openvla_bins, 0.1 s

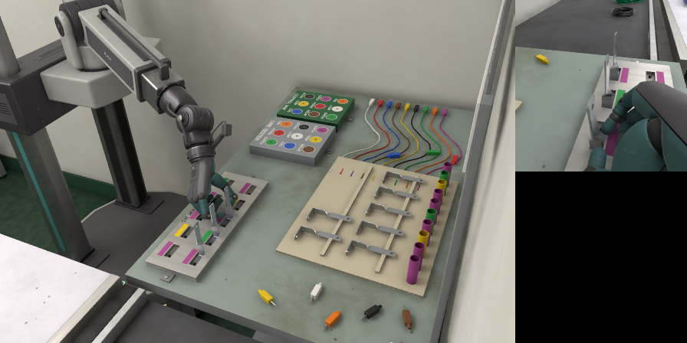R -66 96 1085, 62 74 25, -49 62 -61, 4, tips 17 31 104, 18 65 105, 6 35 83, -9 33 82, -18 32 68. Base. Camera 1517, -7 -82 -57

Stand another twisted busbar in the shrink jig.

124 124 127 128 128 128 10 128 128 128 128 128 128 128 128 129 128 127 125 128 128 128 128 128 128
